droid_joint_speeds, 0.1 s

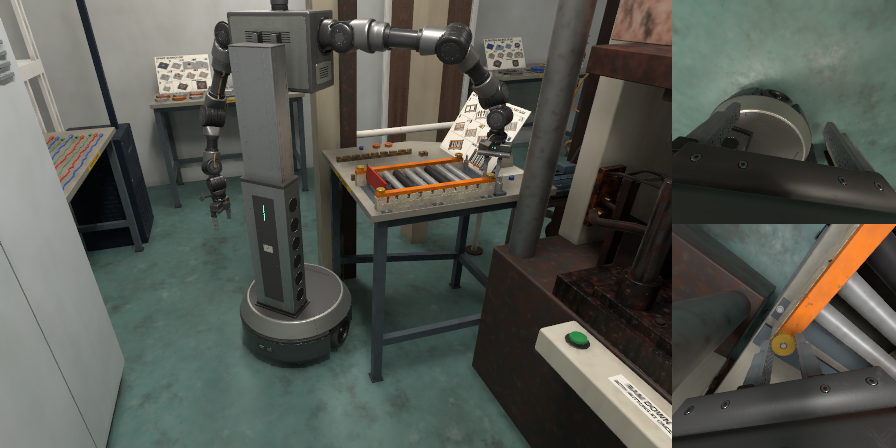R joints -1 92 -63 64 -28 25 76, 163 -808 947, 0 0 -100, -3 100 0, 30. L joints 1 29 -122 44 15 -18 -145, -22 384 562, 0 0 -100, 98 18 0, 110. Torso joints 926. Base. Camera -1402 -974 1549, 78 41 -48, 45 -89 -2

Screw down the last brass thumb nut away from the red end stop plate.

[0.07, 0.03, -0.12, 0.07, 0.09, -0.04, 2.22, 1.00, 0.00, 0.00, 0.00, -0.01, 0.00, 0.01, 0.00, 0.00, 0.000, 0.000, 0.000, 0.00]
